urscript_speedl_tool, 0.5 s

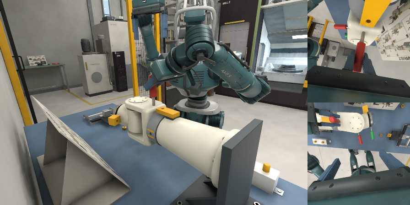R -13 -47 650, 0 100 0, -86 0 50, 110. L -12 113 511, -54 57 61, -75 0 -66, 22. Base. Camera 417, -1 32 95, 100 4 0

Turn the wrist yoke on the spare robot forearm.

speedl(in_tool([0.000, 0.000, 0.000, 0.00, 0.00, 0.00]), a=5) # right
rq_move(0) # right
speedl(in_tool([0.010, -0.077, 0.007, -0.34, -0.02, 0.48]), a=5) # left
rq_move(210) # left
set_base([0.001, 0.000, -0.001])
